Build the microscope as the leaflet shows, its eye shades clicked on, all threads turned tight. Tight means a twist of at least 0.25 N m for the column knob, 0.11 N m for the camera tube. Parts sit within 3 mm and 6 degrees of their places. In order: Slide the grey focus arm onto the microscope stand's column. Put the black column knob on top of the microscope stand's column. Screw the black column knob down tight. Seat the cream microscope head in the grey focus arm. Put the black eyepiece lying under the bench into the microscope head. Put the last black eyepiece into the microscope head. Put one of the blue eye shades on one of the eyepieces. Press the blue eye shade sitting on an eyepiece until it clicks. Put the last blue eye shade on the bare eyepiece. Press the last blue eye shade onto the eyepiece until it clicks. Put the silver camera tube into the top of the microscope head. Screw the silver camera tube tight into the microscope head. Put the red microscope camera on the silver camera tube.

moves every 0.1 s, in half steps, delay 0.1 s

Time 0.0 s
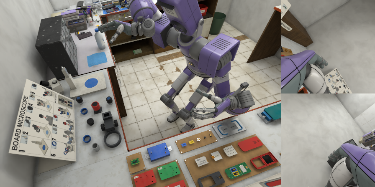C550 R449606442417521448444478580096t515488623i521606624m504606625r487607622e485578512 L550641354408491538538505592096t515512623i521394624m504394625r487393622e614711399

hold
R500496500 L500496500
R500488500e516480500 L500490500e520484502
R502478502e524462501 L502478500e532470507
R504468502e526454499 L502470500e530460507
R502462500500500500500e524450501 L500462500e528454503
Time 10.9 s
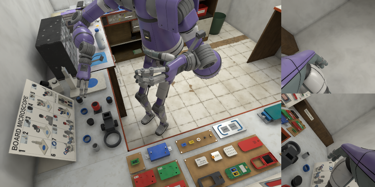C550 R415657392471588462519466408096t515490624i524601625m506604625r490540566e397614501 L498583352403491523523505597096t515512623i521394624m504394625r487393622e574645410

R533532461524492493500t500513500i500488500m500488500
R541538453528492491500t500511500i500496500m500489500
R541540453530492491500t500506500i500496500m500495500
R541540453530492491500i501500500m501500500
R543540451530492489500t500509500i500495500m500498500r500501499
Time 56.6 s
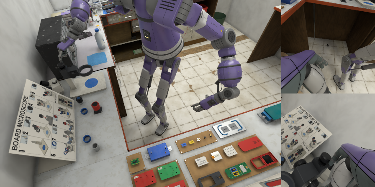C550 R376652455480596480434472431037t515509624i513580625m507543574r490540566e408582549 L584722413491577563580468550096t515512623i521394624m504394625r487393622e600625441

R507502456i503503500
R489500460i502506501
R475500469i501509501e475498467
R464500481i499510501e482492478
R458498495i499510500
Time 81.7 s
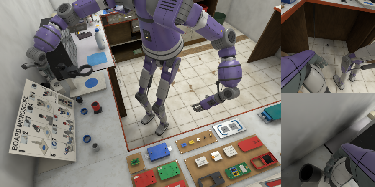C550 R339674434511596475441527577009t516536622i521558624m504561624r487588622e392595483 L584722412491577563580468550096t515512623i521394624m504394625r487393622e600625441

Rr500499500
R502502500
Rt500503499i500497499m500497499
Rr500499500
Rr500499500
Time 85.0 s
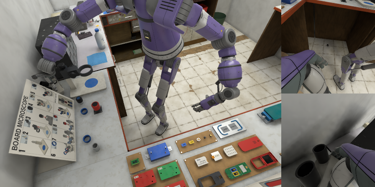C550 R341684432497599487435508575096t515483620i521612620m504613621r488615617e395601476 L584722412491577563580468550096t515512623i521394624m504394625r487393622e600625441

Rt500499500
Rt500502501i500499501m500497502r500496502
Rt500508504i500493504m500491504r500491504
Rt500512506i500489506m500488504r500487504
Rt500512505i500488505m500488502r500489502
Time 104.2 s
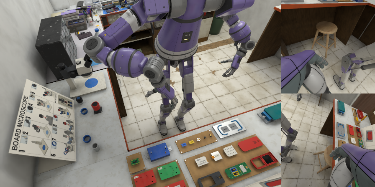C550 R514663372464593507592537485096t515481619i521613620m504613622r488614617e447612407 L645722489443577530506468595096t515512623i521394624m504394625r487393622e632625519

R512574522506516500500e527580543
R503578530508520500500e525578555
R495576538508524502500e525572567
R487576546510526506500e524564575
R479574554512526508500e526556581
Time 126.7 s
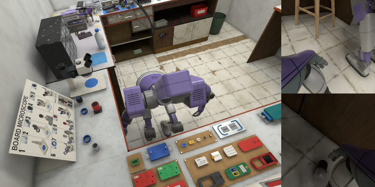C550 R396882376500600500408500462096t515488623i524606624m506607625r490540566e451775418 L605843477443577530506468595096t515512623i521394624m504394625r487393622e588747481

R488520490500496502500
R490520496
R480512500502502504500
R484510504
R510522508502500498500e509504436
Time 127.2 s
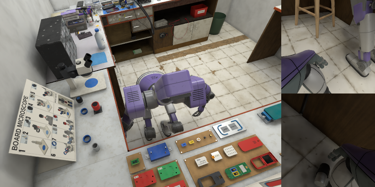C550 R391886375498600500408498461096t515488623i524606624m506607625r490540566e451777404 L605843477443577530506468595096t515512623i521394624m504394625r487393622e588747481

R516524520504500496500e491498446
R510518512502500498500e471488459
R510510488498500498500e465486471
R508504480e480492486
R502500492500500500500e494498496
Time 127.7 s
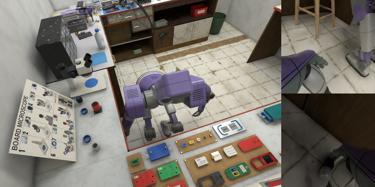C550 R395890374500600500408500460096t515488623i524606624m506607625r490540566e447775394 L605843477443577530506468595096t515512623i521394624m504394625r487393622e588747481

hold
hold
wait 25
Rt500510501i500490501m500494500
hold
Ri500492501m500494500
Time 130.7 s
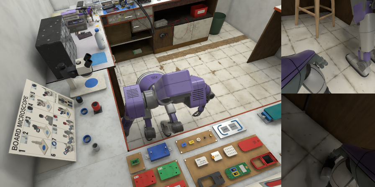C550 R395890375500600500408500460094t515493624i524600625m506604625r490540566e447775394 L605843477443577530506468595096t515512623i521394624m504394625r487393622e588747481

Rt500506500i500493500m500494500
Rt500507500i500493500m500494500
Rt500507500i500494500m500494500
Rt500507500i500500501m500494500
Rt500507500i500501500m500494500
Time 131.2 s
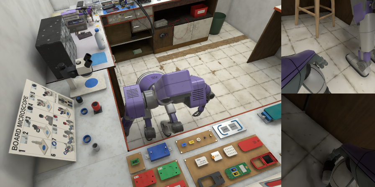C550 R395890375500600500408500460074t515504624i524591625m506595625r490540566e447775394 L605843477443577530506468595096t515512623i521394624m504394625r487393622e588747481

Rt500506500m500499500
Rt500506501i500501500
R500500500t500505500m500502500
Rt500504500
Rt500503500
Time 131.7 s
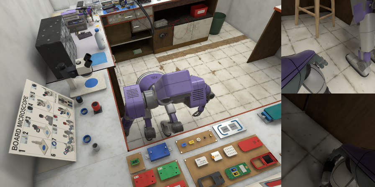C550 R395890375500600500408500460066t515513624i524593626m506593625r490540566e447775394 L605843477443577530506468595096t515512623i521394624m504394625r487393622e588747481

Rt500503500
Ri500501500
Rt500502500
Rt500502500
Rt500502500
hold
Rt500502500
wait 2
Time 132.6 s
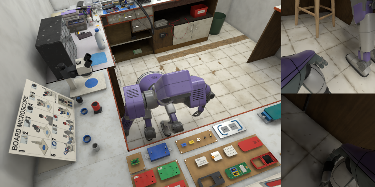C550 R395890375500600500408500460060t516519624i524594626m506594625r490540566e447775394 L605843477443577530506468595096t515512623i521394624m504394625r487393622e588747481

Rt500499500m500498500
Rt500506499i500496500m500495500r500500499
Rt499501500r500500501
Rt499501500i500496500m500500501r500500501
Rt500496500i500496500m500501500
Ri500496500
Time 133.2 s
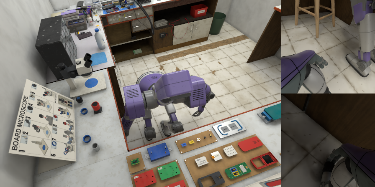C550 R395890375500600500408500460056t515519624i524589626m506592626r490540567e447775394 L605843477443577530506468595096t515512623i521394624m504394625r487393622e588747481

Rt500497500i500496500
Rt500498500i500496500
Rt500498500i500496500
Ri500496500
Rt500498500i500495500
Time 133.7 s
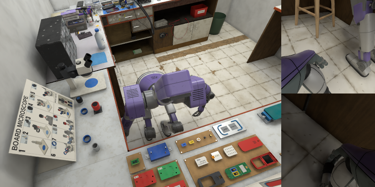C550 R395890375500600500408500460058t515515624i524584626m506592625r490540567e447775394 L605843477443577530506468595096t515512623i521394624m504394625r487393622e588747481

Ri500495500
Rt500505500i500498500m500497500r500500499
Rt501514499i499495500m500492500r500500497
Rt502522496i499492499m500488499
Rt501519496i499491499r500500497
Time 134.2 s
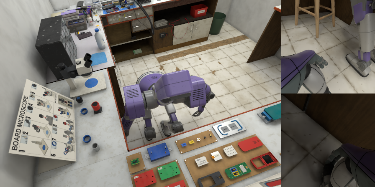C550 R395890375500600500408500460040t516526623i523577625m506585625r490540564e447775394 L605843477443577530506468595096t515512623i521394624m504394625r487393622e588747481

Rt501517495i499488498m500489498r500500497
Rt500513497i500489498m500489499r500500497
Ri500489498r500500497
Rt501515496i499489498r500500497
Rt501517495m499490498
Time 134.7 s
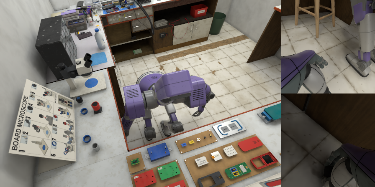C550 R395890374500600500408500460030t516531623i524572625m507579625r490540560e447775394 L605843477443577530506468595096t515512623i521394624m504394625r487393622e588747481

R504502506i499489498r500501497e512506502
R508502508e536512507
R516498500e556518513
R524496495t501517494m500490498r500501499e557518527
R524494491500500502500t502518494e541510541
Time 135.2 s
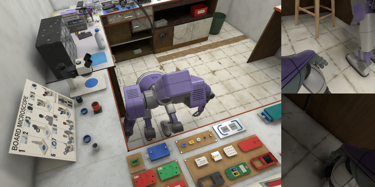C550 R398890375500600501408501460029t516531623i524571625m506579625r490542557e456778397 L605843477443577530506468595096t515512623i521394624m504394625r487393622e588747481

R524496491498500502500e519504550
R528498493t502519494r500501499e509500544
R534500495e513502536
R534500493
R534500495
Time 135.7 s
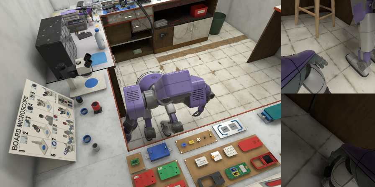C550 R406889373499600500408499460014t517540621i523565624m506574624r490543556e461779407 L605843477443577530506468595096t515512623i521394624m504394625r487393622e588747481

R530502497i499492499m500492499
R524502497t499504499i499495499m500494499
R518504496t499502500i500495499
R510502498t500504499i500495499m500496499
Rt500505499i500494499m500496500
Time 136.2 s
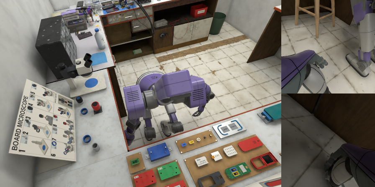C550 R412890372500600500408499460000t517549618i523559623m506565622r490543556e465780408 L605843477443577530506468595096t515512623i521394624m504394625r487393622e588747481

R500500500i499494499
Rt500506498i499494498m500497500
Rt500500501i499496499m500500501r499501498
R500500500t499492504i500500501m500505502
Rt499490504i500501501r500500501
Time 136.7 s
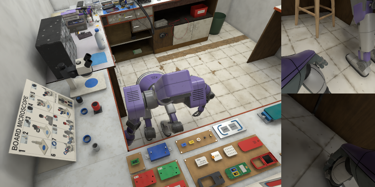C550 R412890372500600500409499460000t516548620i523558624m506563623r489544554e465780408 L605843477443577530506468595096t515512623i521394624m504394625r487393622e588747481

Rt499491504i501500501m500500502r501496512
Rt500497503i501497501
Rr500498509
Rt500503501i500495500m500495500
Ri500494500m500495500
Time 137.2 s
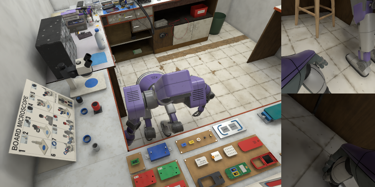C550 R412890372500600500409499460003t515541625i524555626m506563625r490540566e465780408 L605843477443577530506468595096t515512623i521394624m504394625r487393622e588747481

Rm500495500
Rm500495500
Rm500495500
Rt500501499m500495500
Rm500494499
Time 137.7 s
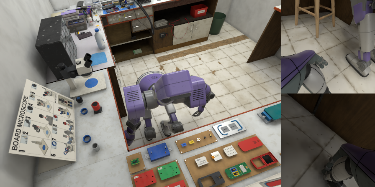C550 R412890372500600500409499460000t515542625i524552626m506555626r490540566e465780408 L605843477443577530506468595096t515512623i521394624m504394625r487393622e588747481

Rt501507497i499496498m500498498r500500499
Rt502516494i498492496m500495496r500500497
Rt503522491i497489495m499493495
R498488500t502513495i498496498m500498498
R496472502t501488501i500514502m500515502r500500501
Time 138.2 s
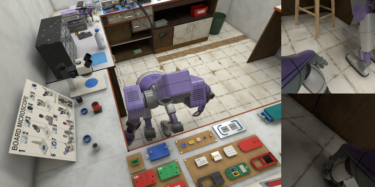C550 R411889372499600500408499460000t515546623i525550625m506553624r490540563e465779410 L605843477443577530506468595096t515512623i521394624m504394625r487393622e588747481

R498464510506502500500t500466502i501530502m501527502r500500502
R498464520516504500500t501464502i501529501m500530501r500500503
R493470530526504501500t500471500i499523499m500521500
R491478540532506501500i498511498r500500501
R491484540530506503500
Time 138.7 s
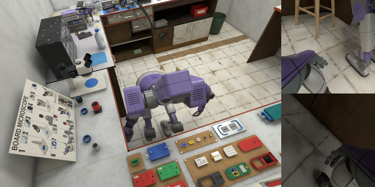C550 R410880379499598517407505463061t515509625i524584626m506586626r490540566e463777423 L605843477443577530506468595096t515512623i521394624m504394625r487393622e588747481

R491488532526504503500
R494492522518502500500i500501500
hold
hold
hold
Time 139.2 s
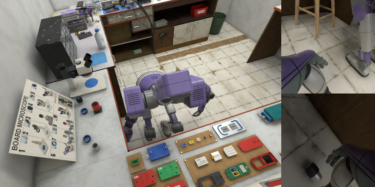C550 R409878385498595530406509466065t515507624i523586626m506586626r490540566e462776423 L605843477443577530506468595096t515512623i521394624m504394625r487393622e588747481

hold
R498502498500502500500m500499500
R498510492500508500500t500501500
R498520484502516498500t500507500i500497500m500497499r500500499
R500530478502522496500t500502500i500498500m500498500r500501500
R501536476502526496500t500504500m500498500r500500499
R500536482500518496500t500512499i500494500m500493499r500500498
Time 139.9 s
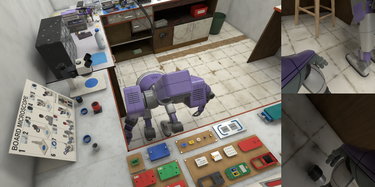C550 R409884381504595531403511479059t515511625i523584626m506584625r490540566e460779410 L605843477443577530506468595096t515512623i521394624m504394625r487393622e588747481

R500534492t500502500i500499500m500499500r500499500
R498530498500500500500t500509499i500494499m500495499r500500499
R500522500t500494500i500501500m500502501r500500501
hold
R500502500r500500501
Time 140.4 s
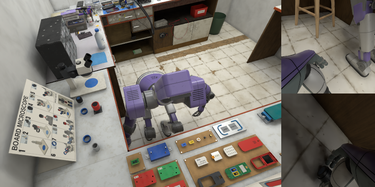C550 R409891379507595531402512484049t515516624i523580625m506580625r490540565e456778399 L605843477443577530506468595096t515512623i521394624m504394625r487393622e588747481

Rr500500501
hold
R500500498t500504500i500497500m500497500
R500500496t500506500i500495500m500495500
R500500494m500495500
Rt500504500i500495500m500494500
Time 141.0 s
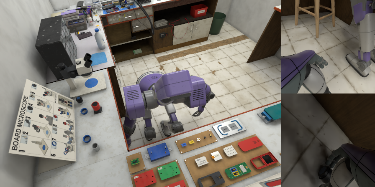C550 R409891379507595531402512484048t515516624i523578626m506578626r490540566e456778398 L605843477443577530506468595096t515512623i521394624m504394625r487393622e588747481

Rt500504500i500495500m500494500
Ri500495500m500494500
Rt500504500i500495500m500494500
Rt500504500i500494500m500494500
Ri500494500m500497500
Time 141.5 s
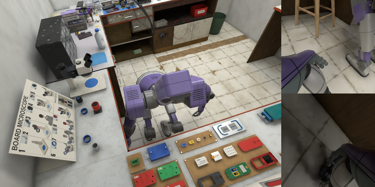C550 R409891378507595531402512484035t515520624i523571626m506570626r490540566e456778398 L605843477443577530506468595096t515512623i521394624m504394625r487393622e588747481

Rt500499500i500494500m500500499
Rt500508499i500497499m500495498r500500499
Rt501518496i499494498m500491497r500500497
Rt501519496
Ri499494498r500500497
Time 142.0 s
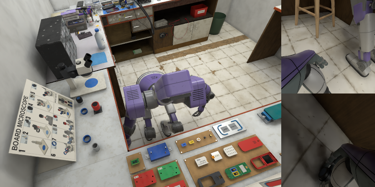C550 R409891379507595531402512484032t515521624i524568625m507568625r490540564e456778398 L605843477443577530506468595096t515512623i521394624m504394625r487393622e588747481

Ri499492498m499491497r500500497
hold
Rr500500497
R502498500
R500484500r500501497
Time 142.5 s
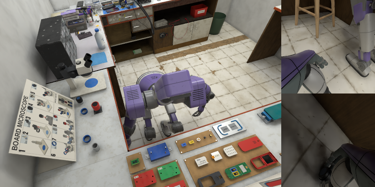C550 R409891378507595531402512484031t515522624i523568625m506568625r490540560e456778398 L605843477443577530506468595096t515512623i521394624m504394625r487393622e588747481

R500466498
R510452498496496498500
R524446497492492496500t501518496r500501498
R538446495484486492500t501521495i499491498m500489497
R552448489476478487500t501523494i499489497m500488496r500501499e514478600
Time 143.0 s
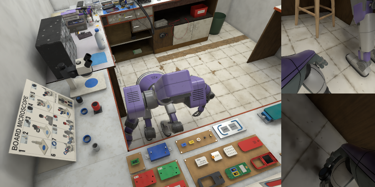C550 R413880378508596527403514479031t515522624i523568625m506568625r490542557e465778418 L605843477443577530506468595096t515512623i521394624m504394625r487393622e588747481

R562452487474476485500t502524494r500501499e488466600
R566452487474476483500e470460589
R566452487472476483500e460454581
R564454487472476483500e453452567
R564454489472476483500e447450557
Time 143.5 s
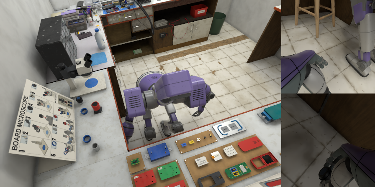C550 R430867374517598507413518455031t516522624i524568625m506568626r490543556e458767441 L605843477443577530506468595096t515512623i521394624m504394625r487393622e588747481

R562456489474476483500e445452545
R564454487474476481500e449456535
R564454487474476481500e465462529
R564454487472474483500e477466528
R560456487474476485500
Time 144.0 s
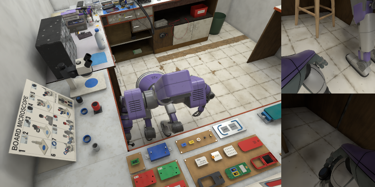C550 R448854371532594489428517432031t516522624i524568625m506568626r490543556e448756451 L605843477443577530506468595096t515512623i521394624m504394625r487393622e588747481

R550462489478480486500
R538472493482486490500
R522484496490492494500
hold
hold
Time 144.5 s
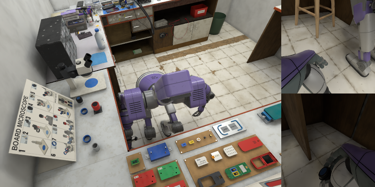C550 R459846368543588481440512421031t516522624i524568625m506568626r490543556e446753453 L605843477443577530506468595096t515512623i521394624m504394625r487393622e588747481

hold
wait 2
B499503499
B497510497
B496517495
B494522493
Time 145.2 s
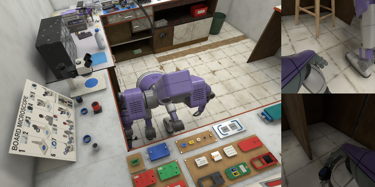C550 R461847370543588481439512421031t516522624i524568625m506568626r490543556e449753456 L608843478443577530507468594096t515512623i521394624m504394625r487393622e592747482

B493527492
B492532491
Rt501523493m500487494 B491534490
B491534489
B491534489
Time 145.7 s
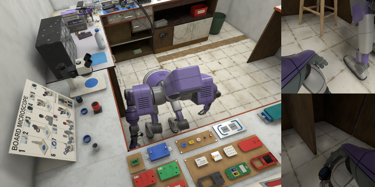C550 R473847379542588479437512423031t516522624i524568625m507567625r490543556e465753465 L624843482444577532510468594096t515512623i521394624m504394625r487393622e608747487

B492532490
B492529491
B493524493
B495518495
B497512496
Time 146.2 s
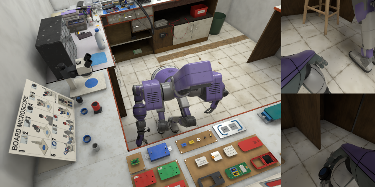C550 R485847387541588478434512426031t516522624i524568625m507567625r490543556e479753474 L639843485445577534513468594096t515512623i521394624m504394625r487393622e623747491

hold
hold
hold
hold
R500500500
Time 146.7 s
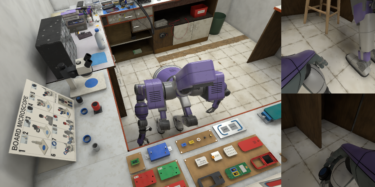C550 R487847388541588477434512426031t516522624i524568625m507567625r490543556e481753474 L641843485445577534513468594096t515512623i521394624m504394625r487393622e624747491

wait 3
R500498500 L500498500
R500492500e502494502 L500494500e498494502
R500486502e504490504 L500486500e498488504
R500480502e506484506 L500480500e498482506
R500474500e504480506 L500474500e498476508
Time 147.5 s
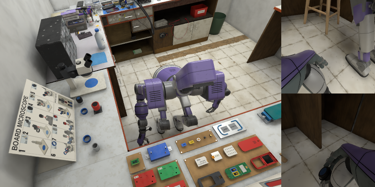C550 R487845389541588477434512426031t516522624i524568625m507567625r490543556e481751475 L641841485445577534513468594096t515512623i521394624m504394625r487393622e624745492

R500466500e502474506 L500466500e496470510
R500458498e502468508 L500460500e496464512
R498452498e502464510 L500456500e498460514
R498448500e502462512 L500450500e496456516
R500448500e502462512 L500448498e496454516
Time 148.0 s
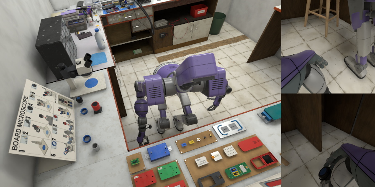C550 R486834388541588477434512426031t516522624i524568625m507567625r490543556e482742477 L641830485446577534513468594096t515512623i521394624m504394625r487393622e623735496

R502456500e502464508 L500456498e498460512
R500458498498500500500t502523494m499487495e500466506 L500458498498500500500e500462510
R500458498e502466504 L500460500e500462508
R500456500e502464506 L500458500e500460508
R500460500e502466504 L500462500e502462508
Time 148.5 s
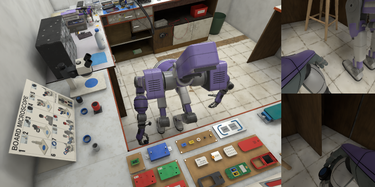C550 R487821388541588477434511426031t516522624i524568625m507567625r490543556e482733479 L641818485446577533513469594096t515512623i521394624m504394625r487393622e622724498

R500458498e502466504 L500458500e500460508
R500460498e502466502 L500460498e500462506
R500458500e502462504 L500458498e502458508
R500456500e502462504 L500458500e502458508
R500458500e502464504 L500458500e500460508
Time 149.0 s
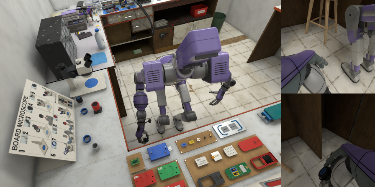C550 R487810388541588477434511426031t516522624i524568625m507567625r490543556e483723480 L641807485446577533513469594096t515512623i521394624m504394625r487393622e622713501

R500458500e502464504 L500458500e500460506
R500458500e502464504 L500458500e500460508
R500458500e502464504 L500458500e502460508
R500462500e502466502 L500462500e502462506
R500462500e502466502 L500462500e502464506
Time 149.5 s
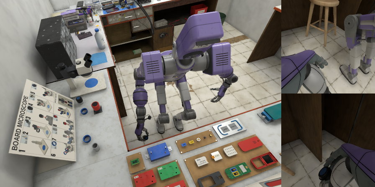C550 R487798388541588477434511426031t516522624i524568625m507567625r490543556e483713481 L641795485446577533513469594096t515512623i521394624m504394625r487393622e622702503

R500460500e502464502 L500462500e500462506
R500458500e502462504 L500458500e500460506
R500456500e502462502 L500458500e502460506
R500456500e502462504 L500456500e500458508
R500458500e502464504 L500458500e500460506
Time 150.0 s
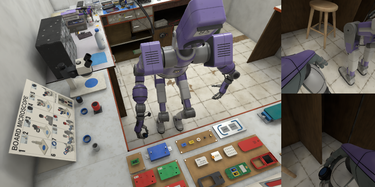C550 R487787388541588477434511426031t516522624i524568625m507567625r490543556e484703482 L641784485446577533513469594096t515512623i521394624m504394625r487393622e622691505

R500458500e502464504 L500458500e500460506
R500462500e502466502 L500460500e500462506
R500460500e502466504 L500458500e500462506
R500460500e502466502 L500462500e500464506
R500458500e502466504 L500460500e500462506
